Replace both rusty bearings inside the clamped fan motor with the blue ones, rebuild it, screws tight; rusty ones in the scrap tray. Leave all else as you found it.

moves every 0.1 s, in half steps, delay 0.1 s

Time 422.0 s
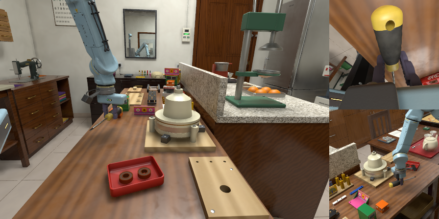C518 R446563407500600500598500482028e426437379

R496502413500490500500
R496502416500490500500
R493502415500490500500
R493502415498490501500
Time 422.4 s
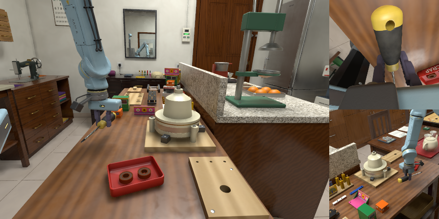C518 R445564389500600500599500490028e429434370

R495502414498490501500
R494502417500490500500
R494504417500492500500
R494504417500492500500
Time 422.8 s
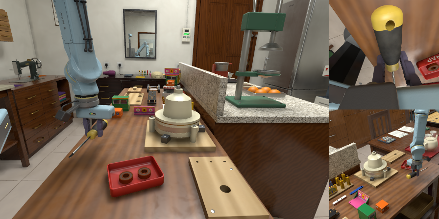C518 R443565370499600500600501498028e433433361

R495506414500492500500
R496506416500494500500
R495506421500494500500
R495508434
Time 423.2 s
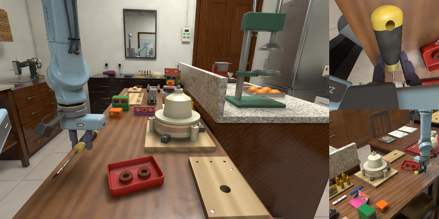C518 R442566354499600500600501502028e436433353

R497512448499496498500
R499526473
R499538493
R501540502
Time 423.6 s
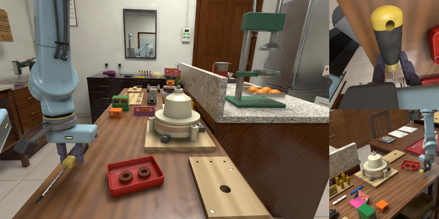C518 R442569343500600500600500505028e440437350

R501536502
R500520500
hold
hold
